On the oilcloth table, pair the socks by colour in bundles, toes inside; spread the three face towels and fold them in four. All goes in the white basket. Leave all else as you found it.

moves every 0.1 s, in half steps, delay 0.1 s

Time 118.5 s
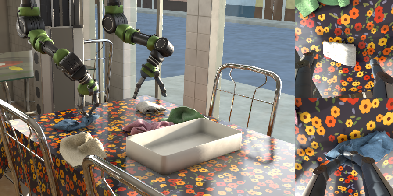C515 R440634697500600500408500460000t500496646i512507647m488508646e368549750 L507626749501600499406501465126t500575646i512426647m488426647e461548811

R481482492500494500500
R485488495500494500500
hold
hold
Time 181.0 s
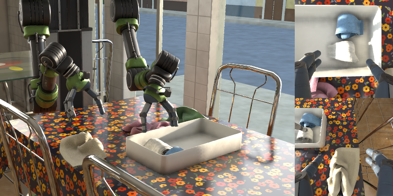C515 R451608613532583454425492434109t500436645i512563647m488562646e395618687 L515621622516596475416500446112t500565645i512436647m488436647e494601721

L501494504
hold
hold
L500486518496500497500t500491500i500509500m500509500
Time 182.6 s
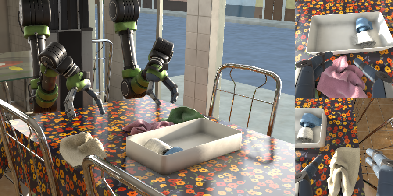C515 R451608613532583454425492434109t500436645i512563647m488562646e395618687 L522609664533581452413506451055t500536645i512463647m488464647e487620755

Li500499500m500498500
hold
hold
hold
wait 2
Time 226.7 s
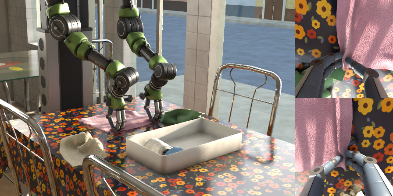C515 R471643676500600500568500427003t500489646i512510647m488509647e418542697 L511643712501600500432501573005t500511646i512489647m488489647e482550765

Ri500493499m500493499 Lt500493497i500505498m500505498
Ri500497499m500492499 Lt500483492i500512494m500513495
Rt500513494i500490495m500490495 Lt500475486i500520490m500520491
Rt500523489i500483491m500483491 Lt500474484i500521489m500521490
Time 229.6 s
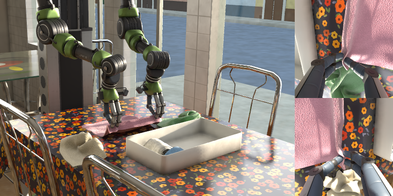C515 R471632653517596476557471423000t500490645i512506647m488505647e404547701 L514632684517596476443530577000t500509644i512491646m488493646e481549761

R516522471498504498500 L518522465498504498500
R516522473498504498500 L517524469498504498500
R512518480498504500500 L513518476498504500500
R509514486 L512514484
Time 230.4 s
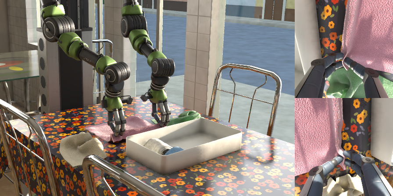C515 R475637646517595474554469422000t500490645i512506647m488506647e412544694 L519637676517595474446531578000t500509644i512491646m488493646e486546750

R495492505498500498500 L495490503498500498500
R492482509496502497500 L492482509496500497500
R486468518495502495500 L487470516495500495500
R482458525491502494500 L481460525493500494500
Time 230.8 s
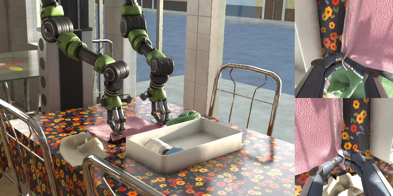C515 R474635647519594473553467422000t500490645i512506647m488506647e408546697 L518635677519594473447533578000t500509644i512491646m488493646e485547754

R477458534489500492500 L477456532489502492500
R474460537489500492500t500526485 L474460537489502492500
R471466541489500492500 L471466541489500492500
R469470540489500492500 L469472540489500492500
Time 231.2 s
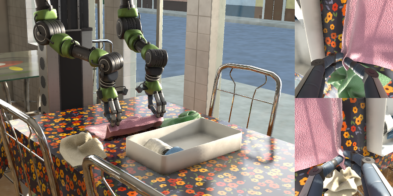C515 R470628653523592467551460424000t500490645i512506647m488506647e397549706 L514628683523592467449540576000t500509644i512491646m488493646e479550766

R467478542489500494500 L468478544489500492500
R466482546489500494500 L468482546489500494500
R465486548489500494500 L465486548489500494500
R465490550489500492500 L465490548489500494500
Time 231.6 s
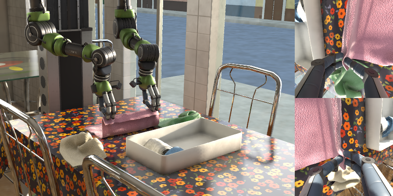C515 R465625659526589462550454427000t500490645i512506647m488506647e389551712 L509625689526589462450546573000t500508644i512491646m488492646e475551776

R465500548489500492500 L465500548489500492500
R467508548491500494500 L467508548491500494500
R468518546491500494500 L468516546491500494500
R468522544493500494500 L468522544491500494500
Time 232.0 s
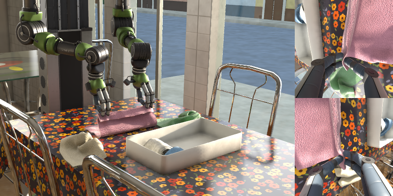C515 R460625668530585457548447430000t500490644i512506647m488506647e378551718 L504625697530585457452552571000t500508644i512491646m488492646e471550788

R469528542493500494500 L469528542491500494500
R471530541493500494500 L471532543493500494500
R471536539493500494500 L473536541493500496500
R472538535493500494500 L474538537493502496500
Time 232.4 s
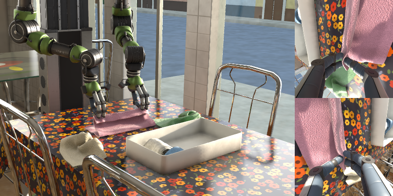C515 R455630675532582453546443432000t500490644i512506647m488506647e369550721 L498630705533582453454557568000t500508644i512491646m488492646e469549798

R477540530 L477538530493500496500
R480538526495500497500 L481536525495500497500
R488532520496500497500 L486532519496500497500
R489524514 L491524514
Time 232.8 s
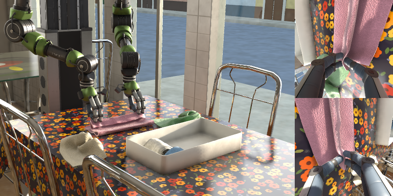C515 R451636680534579450544439434000t500491644i512506647m488506647e365549722 L495636710535579450455561566000t500508644i512491646m488492646e469547804

R494514507 L494514509
L497506504
hold
hold
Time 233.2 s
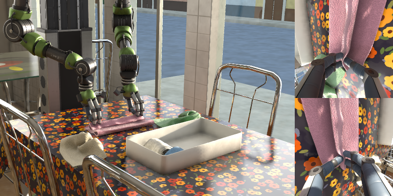C515 R450639681535579449544439434000t500491644i512506647m488506647e364549722 L494639711535579449456561565000t500508644i512491646m488492646e470547805

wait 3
R500500502
hold
hold
R500502502 L500502502
R500504502498500500500 L499504504
R497508504 L497508505
R495510505 L497510505
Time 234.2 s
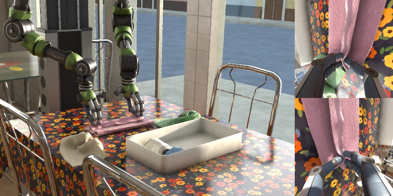C515 R450639681535579449544439435000t500491644i512506647m488506647e364549722 L494639711535579449456561565000t500508644i512491646m488492646e470547805

R495510505 L497510505498500500500
R497508505 L497508504
hold
hold
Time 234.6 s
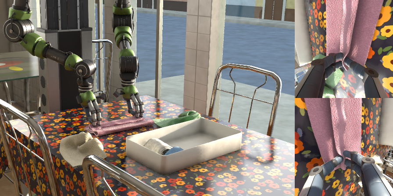C515 R449641682535579449544438435000t500491644i512506647m488506647e364549721 L493641712535579449456562565000t500508644i512491646m488492646e470547805

hold
R498498500t500525486i500479489m500479489 L500498500t500477486i500520490m500518490
R498496500t500513493i500491494m500491494 L500496502t500489493i500508495m500507495
Rt500488500i500515500m500515500 L500494502t500513500i500486500m500485500
R498496502t500472501i500529500m500532500 L500494502t500528502i500477501m500476502
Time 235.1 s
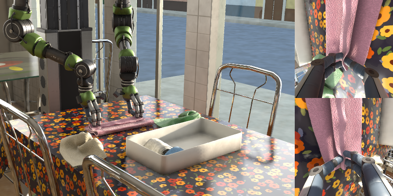C515 R449641682535579449544438435000t500491644i512507646m488507647e363549721 L493641712535579449456562565001t500509644i512490646m488491645e470547805

R498494502t500468502i500529501m500532500 L498494502t500533502i500469500m500468501
R498494502i500524500m500524500 L498494502i500478500m500477500
R495498503t500482500i500512499m500510499 L497498504502500500500t500517500m500488500
R495500503t500484500 L499500506t500515500i500496500
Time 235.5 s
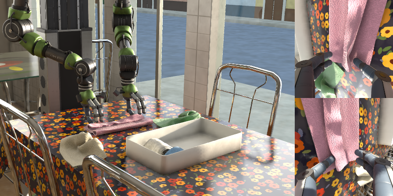C515 R449639682535578449544438435052t500468645i512537647m488539647e363548722 L493639712535578449456562565054t500533645i512462646m488462646e470547805

R495500503t500483500 L499500506t500515500m500499500
R495500503t500483500 L499500506t500515501
R495500503t500484500 L497500505t500514501
R495500503t500485500 L496500507t500513501
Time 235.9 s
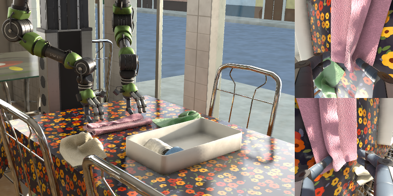C515 R449639682535579449544438435062t500462644i512540646m488540646e362548722 L493638712535579449456562565062t500539645i512460646m488460647e470547806

R495500505502500502500t500486501 L496502507502500500500t500513500
Rt500487501 L496502507t500512500
R495502505 L496502507
R495502503 L496500507
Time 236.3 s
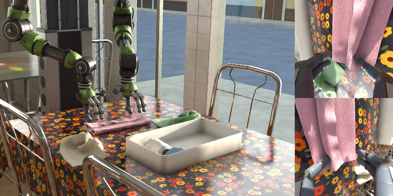C515 R449638683534579450545439435066t500457645i512540646m488540646e362548722 L493638712535579450455561565065t500543645i512460646m488460646e470546806

R493500505
Rt500491500 L499500506502500500500t500508500
R495500505502500500500t500492500 L497500505t500506500
Rt500494500 L497498505
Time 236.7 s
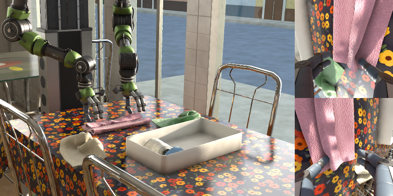C515 R449637683534579450545439434069t500455646i512540646m488540646e361548722 L492637713534580450455560566068t500545645i512460646m488460646e470546807

R495500503t500495500 Lt500504500
Rt500497500 Lt500502500
Rt500498500 Lt500501500
Rt500499500 Lt500500501
Rt500500501 Lt500499501
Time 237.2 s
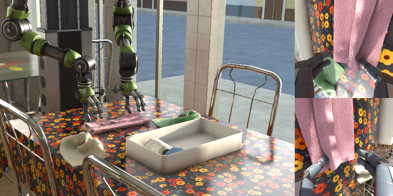C515 R448637683534580450545440434070t500454646i512540646m488540646e361548722 L492637714534580451455560566069t500546646i512460646m488460646e470546807

Rt500501500 Lt500498500
Rt500502500 Lt500498500
R500500500i500496500m500496500 L500500500500500500500i500504500m500504500
R500492502504502503500t500510499i500489500m500489500 L500490500504496503500t500490500i500511500m500511500
R499480506509506508500t500512499 L497480504509492508500t500489499
R498470508516514512500t500512500i500495500m500495500 L495468503514486513500t500488499i500505500m500505500
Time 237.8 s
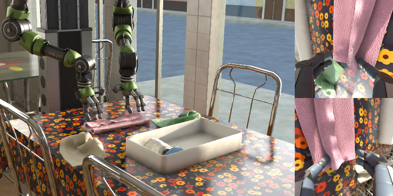C515 R448636684532581452545442432053t500463645i512533646m488532646e361548722 L492636714534581453453558566052t500537646i512468647m488468647e470546807

R499466506520520512500t500505500i500496500m500497500 L495466505519480516500t500495500i500503500m500503500
R501474504522526513500t500500501i500499500m500499500 L498474500519474516500t500499500
R506482501522528511500t500504499i500495499m500495499 L498484498519470516500t500494499i500507499m500507499
R507490497520530510500t500502500i500499500m500499500 L499492494515468515500t500497500i500502500m500502500
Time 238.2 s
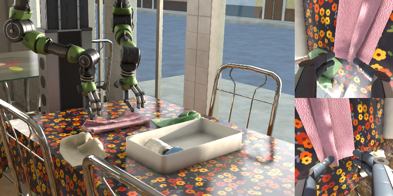C515 R447632685521588458540453421045t500467646i512530646m488530646e364549722 L491631715531588465441547565044t500532645i512470647m488470647e469547804

R509494496519532508500t500505499i500497500m500497500 L502494492513466515500t500492498i500505499m500505499
R509496496517534506500t500500501i500501501m500501501 L502494490512466513500t500502500i500498500m500498500
R511496496516536503500t500499500 L502496490512466513500
R511496496516536503500m500501500 L502496490509466514500t500504501i500497501
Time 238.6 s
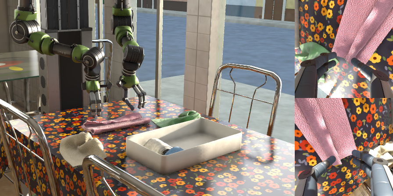C515 R449631684509593465525464410040t500471645i512528647m488528647e371550721 L492630713529593478425536555037t500527644i512473646m488473646e470549798

R511496496514536503500 L500496490507464514500
R511498496514536503500 L501496488505464513500
R511498496512536501500 L501498488506464511500
R511498496513536499500 L502498490504464511500
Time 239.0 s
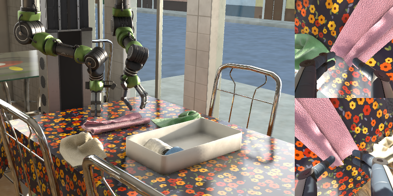C515 R451630684501596472505472404042t500470645i512529647m488529646e375550719 L492630711525596489412527539042t500530645i512471647m488472646e470550792

R511498496513536499500 L502498490504464511500
R511496496511536498500 L500498492502464511500
R509498498511538498500 L500498492501464513500
R506500499511538498500 L499500494501464513500
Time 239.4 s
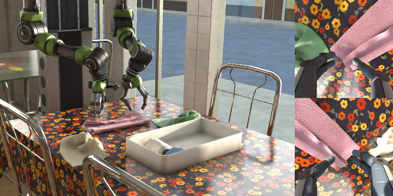C515 R453630683496598480483480404042t500470645i512529647m488529646e379551718 L492630710520598496404520519042t500530645i512471647m488472646e471550788

R506502499511538496500 L499500494501462513500
R506504499511536496500 L499504494500462510500
R506506499509536494500 L497506493500462510500
R506508499509536494500 L497508493498464510500
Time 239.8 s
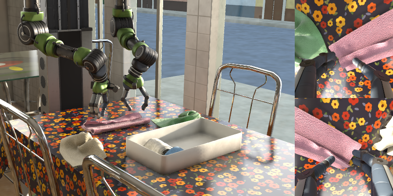C515 R454631683494599488461487409042t500470645i512529647m488529646e380551718 L492630708513599501401513496042t500530645i512471647m488472646e471550786

R506510501508538493500 L497510495498464510500
R506512501507538495500 L499512496498464510500
R506514501507538495500 L499516496498462510500
R506516501508538493500 L497516495496462507500
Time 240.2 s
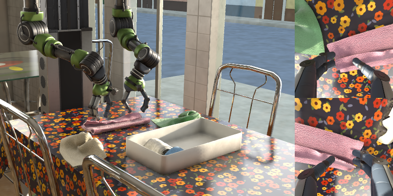C515 R455633683495600494441492420042t500470645i512529647m488529646e379551718 L492632707507600502404507474042t500530645i512471647m488472646e471550786

R504518501506536493500 L497518495496462507500
R504518503504534493500 L496518497497464505500
R502516502503532495500 L496516497497468505500
R504512503503526496500 L496512499497474504500
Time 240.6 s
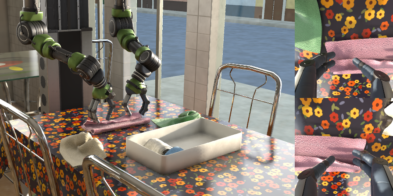C515 R456636683498600498425497434042t500470645i512529647m488529646e378551719 L491636706502600502412502453042t500530645i512471647m488472646e470550787

R502510500503520496500 L496510499497482504500
R502506500500512498500 L498506500498488502500
hold
hold
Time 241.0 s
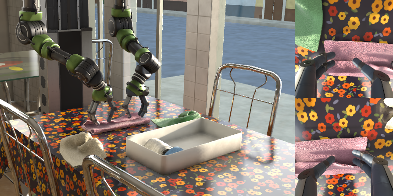C515 R457638683499600500418500443042t500470645i512529647m488529646e377551720 L491637706500600500417500444042t500530645i512471647m488472646e469550787

hold
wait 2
R498504502 L498504502
R498510502 L498510502500502500500
R498518502 L498520502
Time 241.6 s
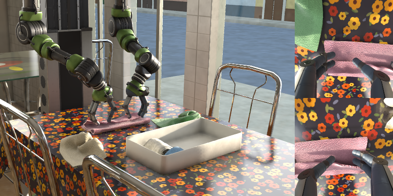C515 R457638683499600500418499443042t500470645i512529647m488529646e377551720 L491638706500600500418500443042t500530645i512471647m488472646e469550788

R497524504500500498500 L497524504
R494522509 L492522511
R488514518 L488514518
R482506525 L482506525
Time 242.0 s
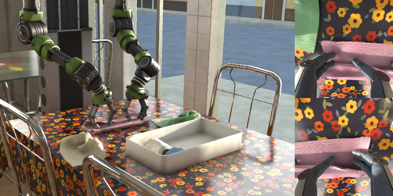C515 R457642684500600500418500443042t500470645i512529647m488529646e378551719 L490642706500600500417500444042t500530645i512471647m488471646e470550787

R480502528 L482502529
R480500528 L479500530m500499501
R480500528 L480500528
R482500529 L480502528
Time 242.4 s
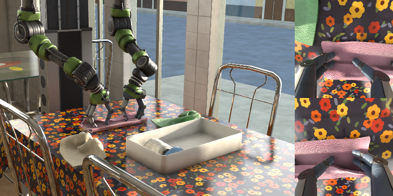C515 R453642689500600500418500443042t500469645i512529647m488529646e373550722 L487642712500600500417500444042t500530645i512471647m488471647e467550792

R480500528 L482502529
R482500525m500501500 L482500527
R483500523 L484500525
R488500520 L486500519i500500499
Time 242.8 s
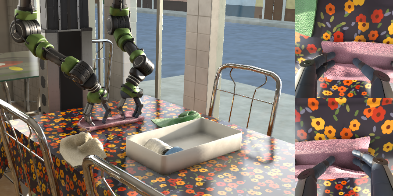C515 R450642693500600500418500443042t500469645i512529647m488529646e370550724 L484642716500600500417500444042t500530645i512471647m488471647e466549795

R491500514i500500499 L490502516
R494500509 L494502509
Rm500500501
Ri500501500
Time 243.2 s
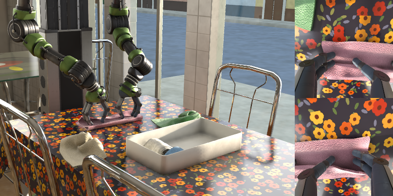C515 R449642695500600500418500443042t500469645i512529646m488529646e368549725 L483642718500600500417500444042t500530645i512471646m488471647e465548798

hold
Li500500501
Ri500500501
R500494502
R497490504
R492488511m500501499 Li500499500
R488490518m500500499
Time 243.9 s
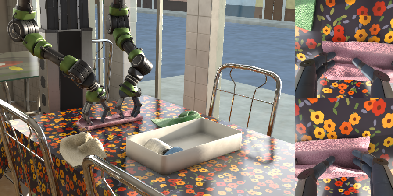C515 R449642695500600500418500443043t500469645i512529647m488529647e367549725 L483642718500600500417500444042t500530645i512471647m488471647e465548798

R482494525
R480498528
R482500529 Lm500499500
R482500529
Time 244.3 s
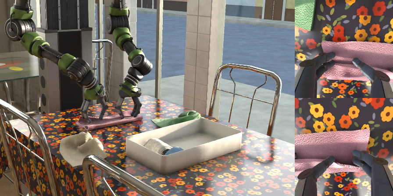C515 R446640699500600500417500443042t500469645i512529647m488529646e363548726 L482642718500600500417500444042t500530645i512471647m488471647e465548798

R482500529
R482500529
R483500531
R483500531
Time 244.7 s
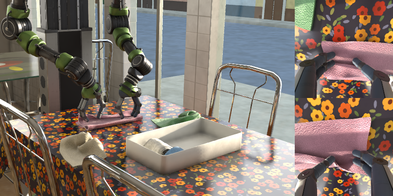C515 R443640704500600500418500443042t500469645i512529647m488529646e359547727 L482642718500600500417500444042t500530645i512471647m488471646e465548798

R484500529
R486500526
R490498520
R492500517
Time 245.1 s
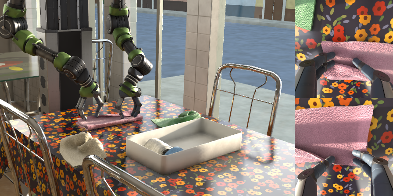C515 R440640709500600500418500443042t500469645i512529647m488529646e354546727 L482642718500600500417500444042t500530645i512471647m488471646e465548798

hold
hold
hold
hold
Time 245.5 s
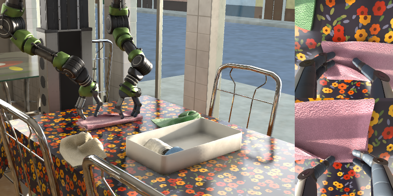C515 R439641711500600500418500443042t500469645i512529647m488529646e353545726 L482642718500600500417500444042t500530645i512471647m488471646e465548798

R500502500 L500498502
R502506498 L500494502
R503508496 L500492502i500500501
R503510495 L500492502
Li500501500
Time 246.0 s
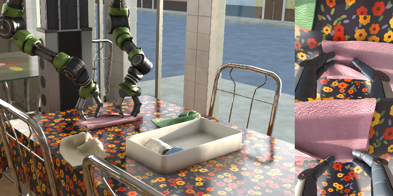C515 R440642710500600500417500443042t500469645i512529647m488529646e353545726 L482641718500600500417500444042t500530645i512471647m488471647e465548799

Li500500499
Lm500500501
Lm500501500
Rt500501500 Lm500501500
hold
hold
Ri500500499
Rt500500501 L500500500
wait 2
L500500500
Ri500500501 L498500502
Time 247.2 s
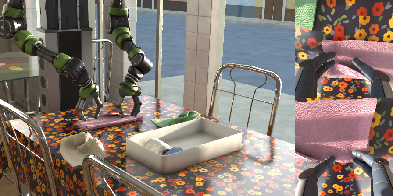C515 R440642710500600500418500443042t500470646i512529646m488529646e354546726 L482641718500600500417500444042t500530645i512471646m488471647e465548799

L494500507
L488500516
L484500525
Rt500500499 L481498531
L479498532
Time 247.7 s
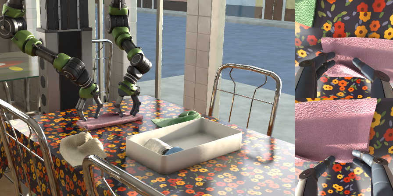C515 R440642710500600500418500443042t500470646i512529647m488529646e354546726 L481641720500600500417500444042t500530645i512471646m488471647e464547801

L479500532498498498500
L481500533
L480500535
L483500533500500500500
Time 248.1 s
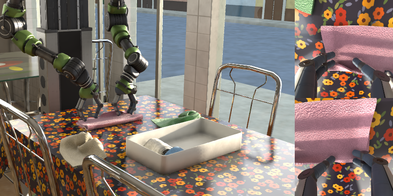C515 R440642710500600500418500443042t500470645i512529647m488529646e354546726 L477641726501600500418500443042t500530645i512471646m488471647e462546807

L483500533
L485500532
L488500526
L492500521m500499500
